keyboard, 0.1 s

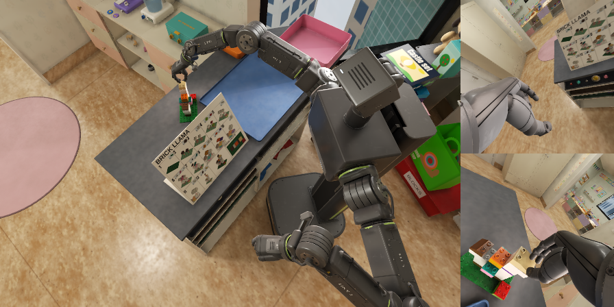R -295 980 901, 0 100 -1, -100 0 -8, 13, tips 13 24 104, 20 49 106, 5 50 105, -8 34 55, -18 33 50. L 58 796 99, 0 100 0, 99 0 -11, 30, tips 13 -10 104, 12 -69 105, 5 -37 63, -8 -34 55, -17 -32 50. Base. Camera 1157, -5 89 45, 100 6 0

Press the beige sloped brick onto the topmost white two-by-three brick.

R> f1 x8 thumb 0 1 0 index 0 -2 0 middle 0 -1 0
